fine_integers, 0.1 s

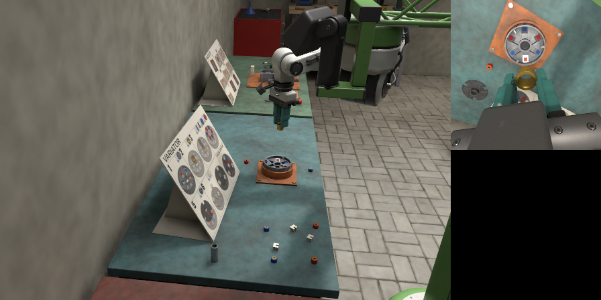R 527 -324 214, 0 0 -100, -64 77 0, 30. Base. Camera 543 1056 799, 12 -88 -46, -99 -14 1
52702,-32450,21434,10621,-29560,-76,2981,0,0,0

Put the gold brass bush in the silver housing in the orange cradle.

52708,-32456,17005,10621,-29575,-34,0,14,10,1
